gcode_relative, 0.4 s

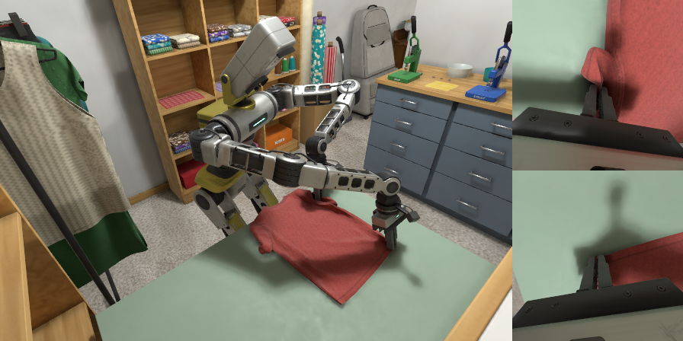R 640 -72 796, 29 -14 -95, -30 -95 4, 4. L 352 27 797, 18 -13 -98, -28 -96 8, 6. Base. Camera 667 -780 1523, -49 66 -57, 83 56 -7

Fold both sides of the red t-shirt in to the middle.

T1 G91 G1 X-1.0 Y-3.9 Z0.1 A0.0 B0.1 C0.0 S6.0
T2 G91 G1 X-1.2 Y-4.0 Z0.3 A0.0 B0.1 C0.0 S1.1
